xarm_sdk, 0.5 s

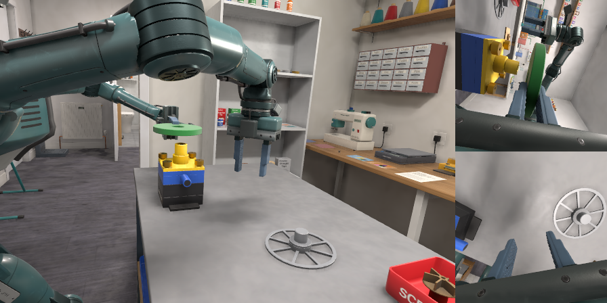R 551 -205 146, -1 0 -100, 59 -81 -1, 49. L 477 111 195, -15 -99 1, 1 0 100, 16. Base. Camera 203 -714 323, 48 85 -22, 88 -48 6
right.set_servo_cartesian([551.5, -205.4, 146.1, -179.5, 0.5, 36.0])
right.set_gripper_position(380)
left.set_servo_cartesian([477.0, 111.1, 195.2, 89.7, 0.7, -8.6])
left.set_gripper_position(122)
base.move(0.0, 0.0, 0.0)

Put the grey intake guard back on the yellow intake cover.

right.set_servo_cartesian([600.7, -304.9, 108.8, -179.6, 0.0, 71.5])
right.set_gripper_position(384)
left.set_servo_cartesian([469.8, 60.9, 174.8, 89.5, 0.8, -8.4])
left.set_gripper_position(106)
base.move(-0.1, -0.1, 0.0)
